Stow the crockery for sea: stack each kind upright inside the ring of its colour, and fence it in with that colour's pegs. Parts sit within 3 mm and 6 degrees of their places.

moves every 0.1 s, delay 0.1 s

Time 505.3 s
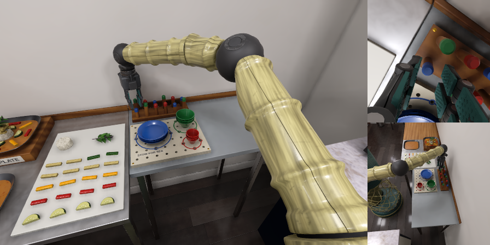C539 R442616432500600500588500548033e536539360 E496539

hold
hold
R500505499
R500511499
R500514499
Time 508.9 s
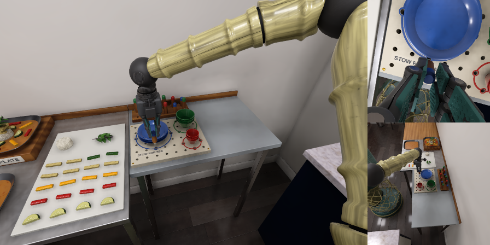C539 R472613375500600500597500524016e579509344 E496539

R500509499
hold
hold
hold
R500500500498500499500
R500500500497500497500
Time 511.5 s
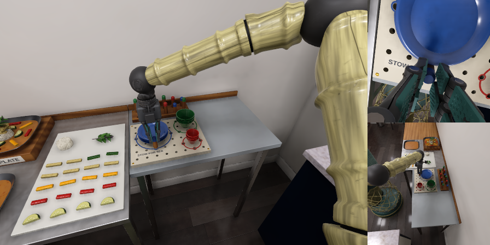C539 R471620376504600494597498524016e575514349 E496539

R500509500
R500508500
R500508500
hold
hold
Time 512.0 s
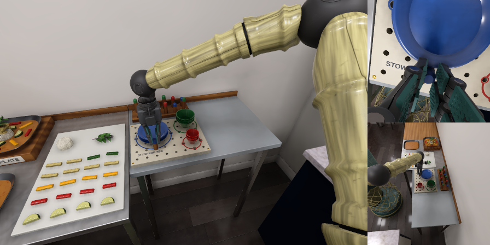C539 R471622376504600494597497524016e574515349 E496539

hold
R500505500
R500507500
hold
R500500500
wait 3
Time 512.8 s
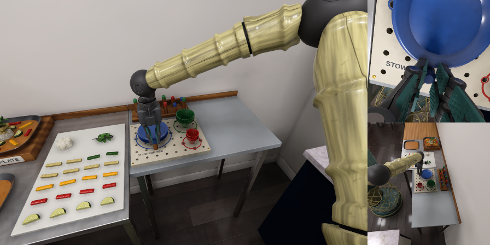C539 R472622376504600494597498524015e574515349 E496539

hold
hold
R500500500500500499511
hold
hold
R500500500
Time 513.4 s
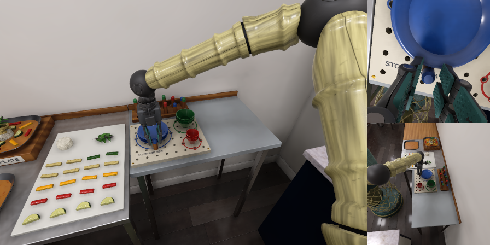C539 R472622376505600494597497524027e573515349 E496539

hold
hold
R500494500
R499487503
R498479514
R496476526500501501500e500500500
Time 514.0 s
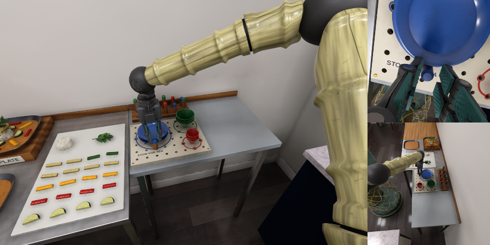C539 R471619378505600494597497524027e573513348 E496539

R495480539501500501500e497507505
R494487547501500501505e491511508
R493491550501500501500e486512509
R493493550502500501500e484514510
R494494550e483515510
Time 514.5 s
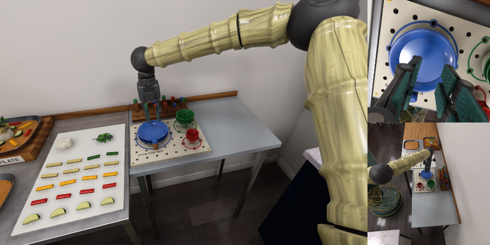C539 R469610398503600495597498523032e570517351 E496539

R494494550e480516510
R493494551502500501500e478516509
R492494551e476517509
R493495550503500501500e473519510
R493498550e471522509
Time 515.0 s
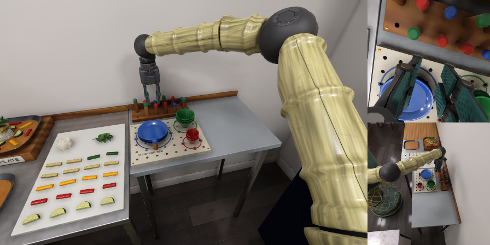C539 R466607425502600497597499523032e559526356 E496539

R494509547e470528510
R494521542502500500500e471531510
R496532529502500501500e481528508
R498535515e491522506
R500528505e498514504
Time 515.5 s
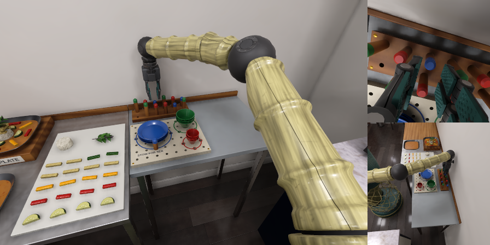C539 R463615448500600499597500523032e545540361 E496539

R499517501e501508502
R499509499
hold
hold
R500499500
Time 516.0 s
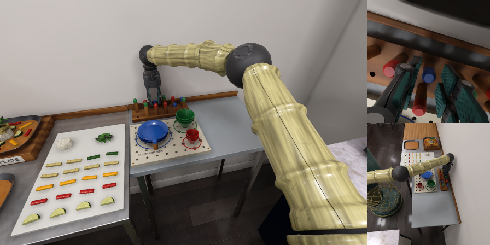C539 R463622449500600500597500524032e544545363 E496539

hold
R500499501
R499499501500500500468
R499499501
hold
hold
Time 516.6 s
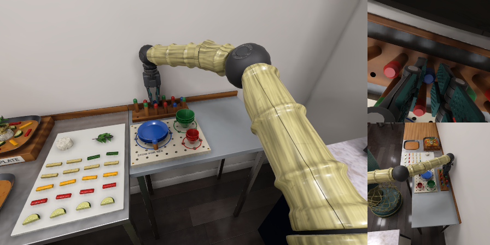C539 R463622450500600500597500523016e543545363 E496539

hold
hold
R500493500
R500484500
R500470498
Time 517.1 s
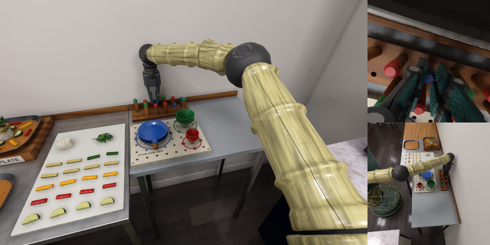C539 R463620450500600500597500523015e543545362 E496539

R498459495e501480493
R496453488500501500500e504475492
R494455478e507471490
R491466466500503499500e512470489
R489479456500505499500
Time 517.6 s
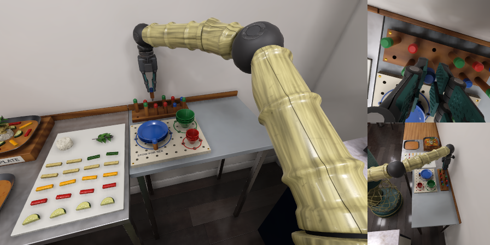C539 R461600444500600500597500523015e545533359 E496539

R487490451500506500500
R486497448499507501500e514475489
R486500448499507500500e511479489
R487500448499506500500e508480489
R486501448499506500500e505481489
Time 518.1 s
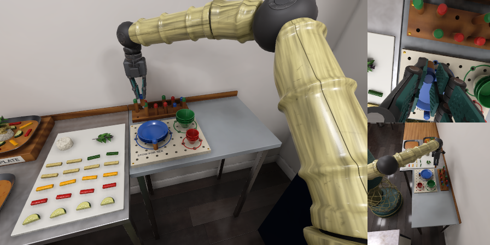C539 R454595416501600501599499511015e552518352 E496539

R486505449499507500500e502483490
R487518455499506500500e499490494
R490532463499505501500e497497498
R494542476499504501500e495507504
R497543487499503500500e494513507
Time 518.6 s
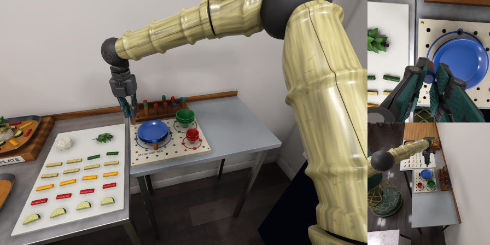C539 R447604393500600501600500500015e553510348 E496539

R498534495e494512507
R499521498500501500500e497508505
R500509499
hold
hold
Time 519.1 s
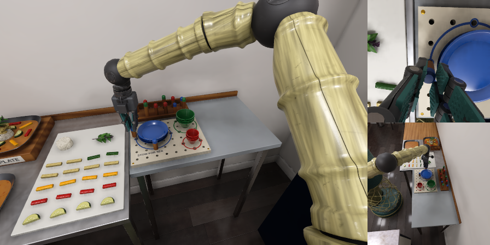C539 R447617390500600500600500497015e550515351 E496539

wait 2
R501501500
R502502500
R502504500
R500505500
R499505500
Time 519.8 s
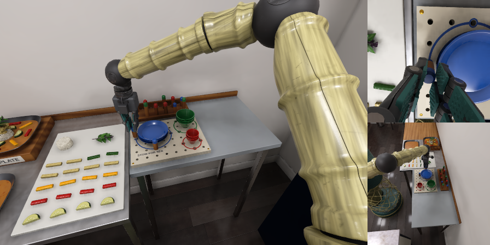C539 R447618390500600500600500497015e551515351 E496539

R500505500
R500506500
R500507500
R500508500
R500508500
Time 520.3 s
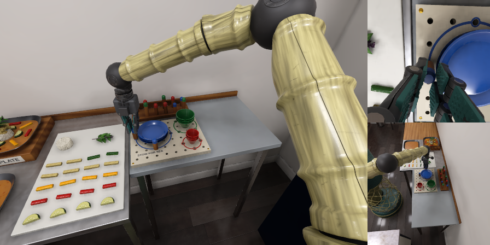C539 R447621391501600500600499497015e550516351 E496539

R500508500
R500508500
R500509500
R499512500
R499501500
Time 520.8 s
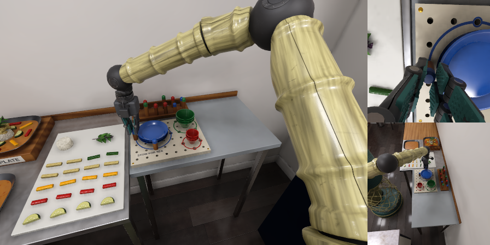C539 R447622391500600500600500497015e550517352 E496539

hold
hold
hold
hold
hold
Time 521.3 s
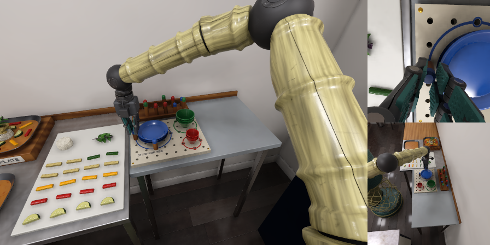C539 R447622391501600500600499497015e549516351 E496539

R500500500500500500500
hold
hold
hold
R500500500500500500511
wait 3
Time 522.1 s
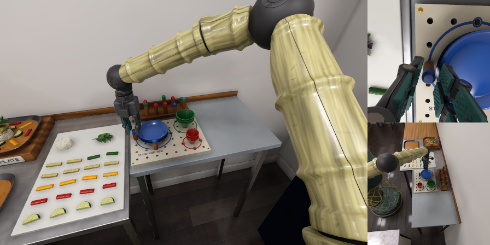C539 R447622391501600500600499497026e549516351 E496539

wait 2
R500494500
R501487502
R508478510500498501500
R516474519500495501500e519498499
R524477529500492500500e523504503
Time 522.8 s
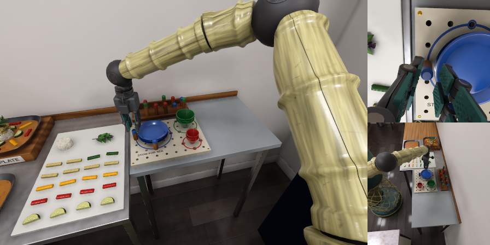C539 R449617392500600500600500499026e552514350 E496539

R529483535500490500505e523508505
R530486539500489500500e522509505
R531487539500489500500e519511505
R531488539500490500500e517511505
R531489539500490499500e515512505
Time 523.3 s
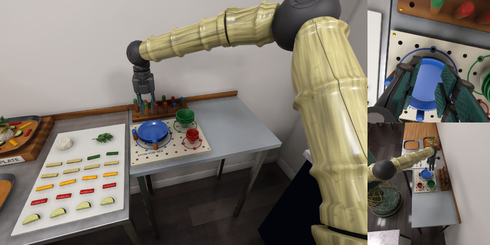C539 R462608409500600500599500515031e564518352 E496539

R531489539500490499500
R531489539500490500500
R531494538501489500500
R530502537501489500500e508517507
R524519531501492500500e507522509
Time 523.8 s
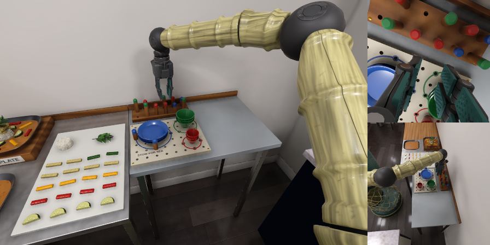C539 R481602432500600500593500536031e570524354 E496539

R518534523500494499500e504525510
R510540513500495499500e502523509
R504538506501496500500e502519507
R501528501501497500500
R500517499
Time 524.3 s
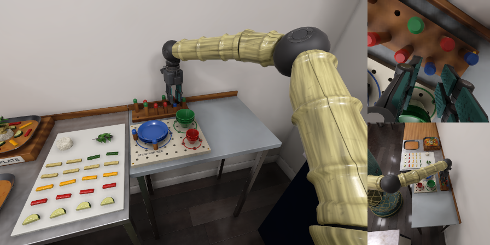C539 R490616443500600499589500546031e573536359 E496539

R499508499
hold
hold
hold
hold
hold
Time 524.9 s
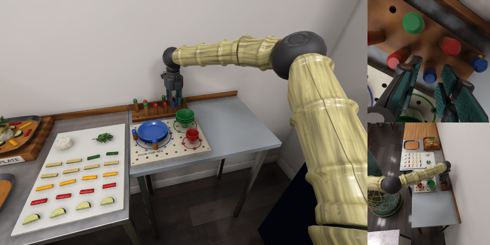C539 R490622443500600500588500548031e572538360 E496539

hold
R499499500
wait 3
R501500501
R501500501500500500468
hold
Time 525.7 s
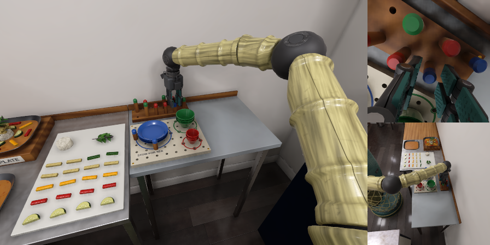C539 R490622443500600500588500548031e572538360 E496539

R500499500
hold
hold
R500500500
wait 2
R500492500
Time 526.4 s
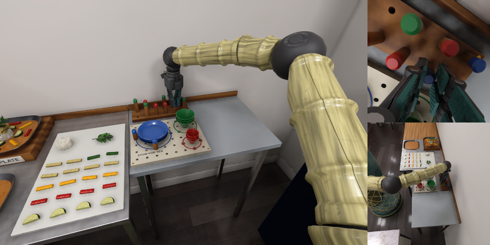C539 R490622443500600500588500548016e572538360 E496539

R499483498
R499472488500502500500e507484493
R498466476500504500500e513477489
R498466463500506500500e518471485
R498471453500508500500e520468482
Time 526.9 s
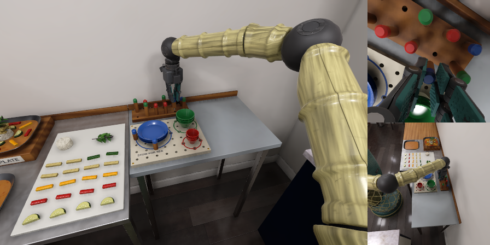C539 R489610436500600501590500544017e575531357 E496539

R497477448499509500500e520470481
R497483447499509500500e518473482
R497496447499508500500e516479484
R497509450499508500500e513485488
R498527463498506500500e507497496
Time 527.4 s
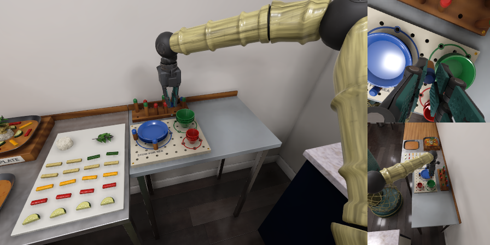C539 R488601412500600501595499531016e585516347 E496539

R498538477499504500500e503506503
R499536489499503500500
R500523496
R500509499
hold
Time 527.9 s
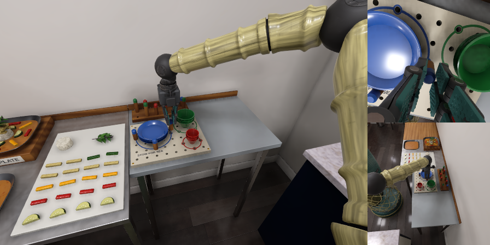C539 R487617400500600500597500524016e586517347 E496539

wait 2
R499500499
R498501499
R497503499
R498504499
R499505499
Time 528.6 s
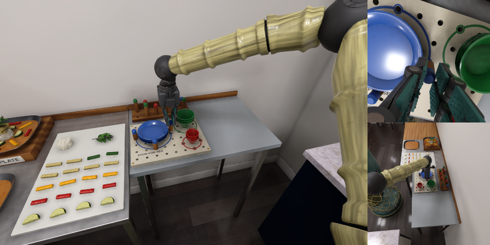C539 R487618400500600500597500524016e586517348 E496539

R500506499
R500506500
R500507500
R499509500
R500510500e501507504
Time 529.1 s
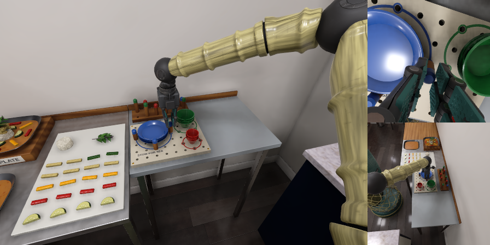C539 R486619400500600500597500524016e585518349 E496539

R500511500
R500511500
R500511500
R500510499
R500500500
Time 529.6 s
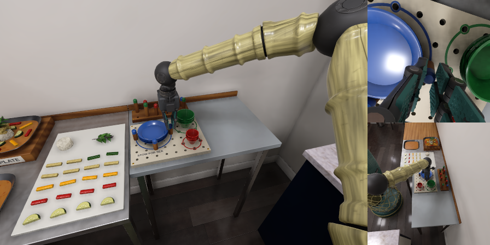C539 R486623400500600500597500524016e585520350 E496539

hold
hold
hold
hold
hold
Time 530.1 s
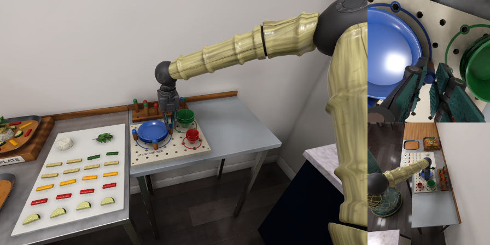C539 R486623400500600500597500524016e585519349 E496539

R500500499500501500511
hold
hold
hold
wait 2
R499494500
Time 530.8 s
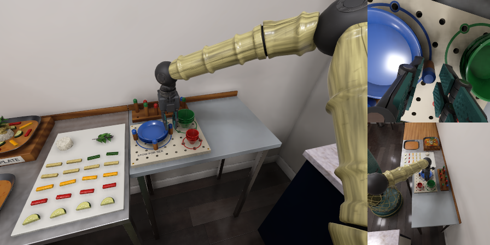C539 R486623400500600500597500523027e585519349 E496539

R499486500
R500473502e504491494
R501463505e505490493
R504459515e503490493
R505461525e500493496
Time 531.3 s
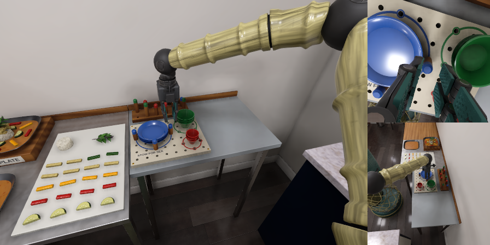C539 R487610401500600500597500523027e586516347 E496539

R507474536e496502502
R509489545500500500505e491510509
R511500549e489516512
R510503550e486518514
R510505549e484521515
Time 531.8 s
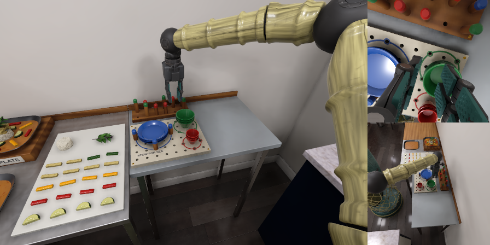C539 R491600421499600500597501523032e584518348 E496539

R510505550e482521515
R511508550e479523516
R510511549e478525515
R509521543e478528516
R507531535501500499500e481529514
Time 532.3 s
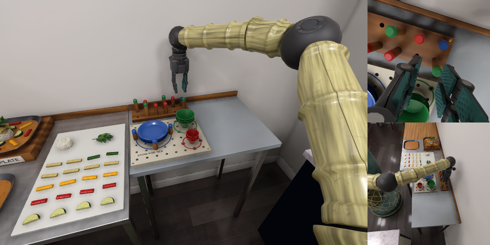C539 R497604450499600499597501523032e574530357 E496539

R504537522e487526511
R502537511e495522508
R501528504501500500500e499514505
R500518501
R500508499
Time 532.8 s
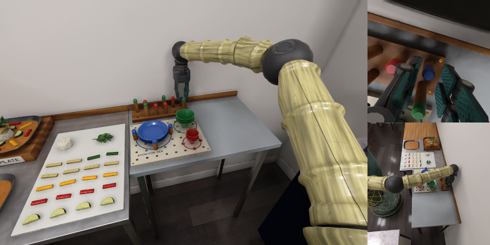C539 R499620458500600499597500523032e568543362 E496539

R499503499
hold
hold
R499499501
R499499501500500500468
hold
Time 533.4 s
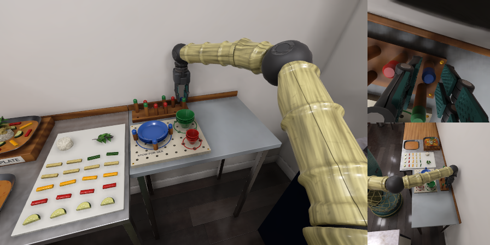C539 R499623458500600500597500523032e568544362 E496539

hold
hold
hold
hold
hold
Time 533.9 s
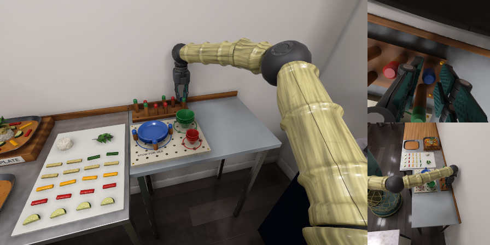C539 R499623458500600500597500523018e568544362 E496539

R500500500
hold
hold
R500493500
R499485500
R498471498
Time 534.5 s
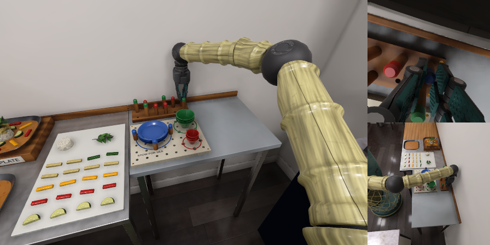C539 R499621458500600500597500523015e568543362 E496539

R495461495e499483494
R489457487e500479492
R482461479e499476491
R474471470e499475491
R468482464e498478491
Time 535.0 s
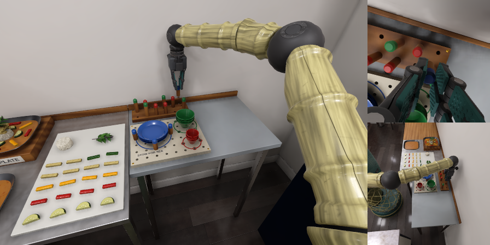C539 R493601452500600500597500523015e567533358 E496539

R466493462e497482492
R466500461e496487494
R467505461e495489495
R467510461e492491496
R468515463e491495498
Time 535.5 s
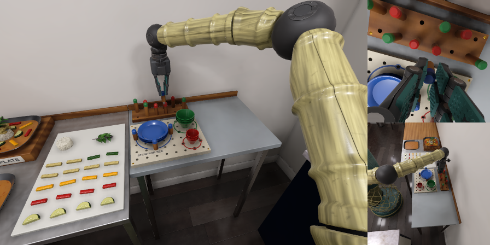C539 R475600431500600500597500523015e565523354 E496539

R470522466e489498500
R476530473e490504503
R483534481e492509505
R491528490e496510505
R497518496e499507503
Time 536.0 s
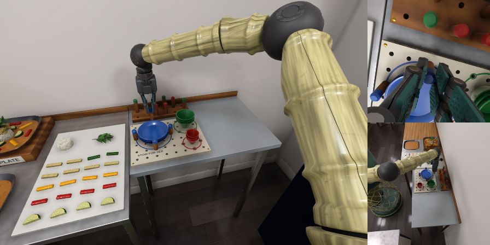C539 R462614417500600500597500523015e560523355 E496539

R500508499
hold
hold
hold
R500500498
R500500496
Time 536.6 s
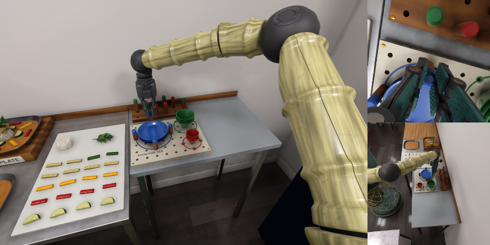C539 R462618416500600500597500523015e560525356 E496539

R500500496
R500501496
R500503497
R500504499
R500505500
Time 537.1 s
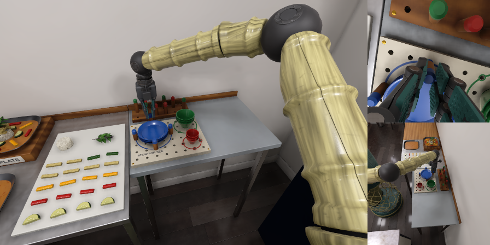C539 R462619415500600500597500523015e560525356 E496539

R500506500
R500506500
R500507500
R500508500
R500509500
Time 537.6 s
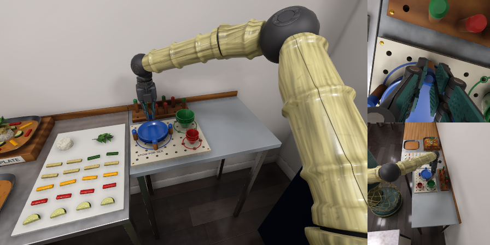C539 R462621415500600500597500523015e559526356 E496539

R500509500
R499510500e501507503
R499510500
R500500500
hold
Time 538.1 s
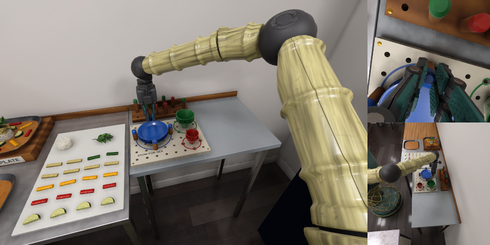C539 R462623415500600500597500523015e559527357 E496539

hold
hold
hold
hold
R499500500500500500511
hold
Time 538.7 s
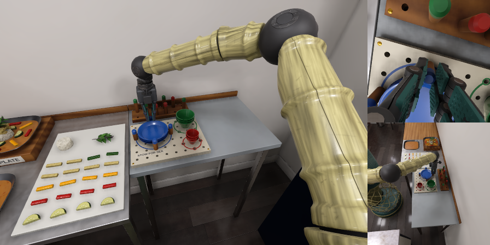C539 R462623415500600500597500523015e560527356 E496539

hold
hold
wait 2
R500494500
R501486501
R502476508
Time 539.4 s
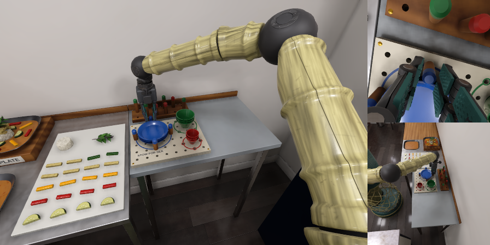C539 R462622415500600500597500523026e560526356 E496539

R503471518
R504474531e494503502
R506481540500500500505e491512506
R506492540e489515507
R505502532e488515507
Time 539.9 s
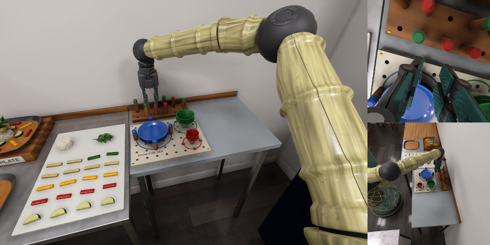C539 R464609427500600500597500523027e557526356 E496539

R502515520e491516507
R501527510
R501526504
R501518501
R500508499
